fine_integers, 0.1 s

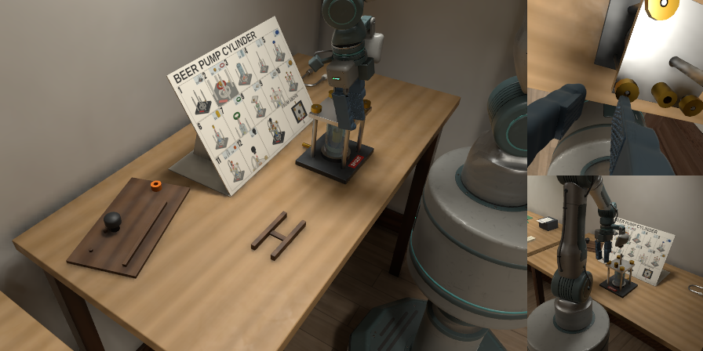R 323 129 174, -15 -15 -98, 14 -98 13, 32. Base. Camera -100 908 695, 52 -58 -62, -75 -66 0
32340,12948,17433,29812,1893,-2371,3184,0,0,0

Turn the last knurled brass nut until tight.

33343,13135,16943,29859,1936,-2464,3184,-6,-5,0
